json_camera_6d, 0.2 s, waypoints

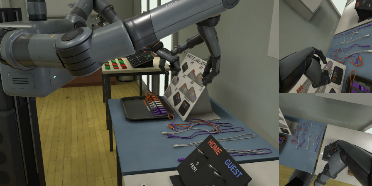R 147 -83 837, -56 61 56, 80 57 18, 96, tips 17 -13 122, 29 106 123, 6 107 125, -18 107 121. L 154 -85 1395, 18 90 39, -86 -5 52, 9, tips 17 -29 108, 25 -64 109, 6 -44 74, -13 -40 67. Base. Camera 558, -1 -95 -30
{"right": {"position": [0.147, -0.083, 0.837], "rotation": [0.208, -0.546, 0.812, 0.800, 0.572, 0.180], "gripper": 0.096, "thumb": [0.017, -0.013, 0.122], "index": [0.029, 0.106, 0.123], "middle": [0.006, 0.107, 0.125], "ring": [-0.018, 0.107, 0.121]}, "left": {"position": [0.154, -0.085, 1.395], "rotation": [-0.486, 0.425, -0.764, -0.855, -0.052, 0.515], "gripper": 0.009, "thumb": [0.017, -0.029, 0.108], "index": [0.025, -0.064, 0.109], "middle": [0.006, -0.044, 0.074], "ring": [-0.013, -0.040, 0.067]}, "base": [0.000, 0.000, 0.000]}

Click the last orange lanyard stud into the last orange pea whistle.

{"right": {"position": [0.147, -0.083, 0.838], "rotation": [0.208, -0.545, 0.812, 0.800, 0.573, 0.180], "gripper": 0.096, "thumb": [0.017, -0.013, 0.122], "index": [0.029, 0.106, 0.124], "middle": [0.006, 0.107, 0.125], "ring": [-0.018, 0.107, 0.121]}, "left": {"position": [0.155, -0.067, 1.371], "rotation": [-0.238, 0.392, -0.889, -0.966, -0.001, 0.258], "gripper": 0.009, "thumb": [0.017, -0.029, 0.108], "index": [0.026, -0.064, 0.109], "middle": [0.006, -0.044, 0.074], "ring": [-0.013, -0.040, 0.067]}, "base": [0.000, 0.000, 0.000]}
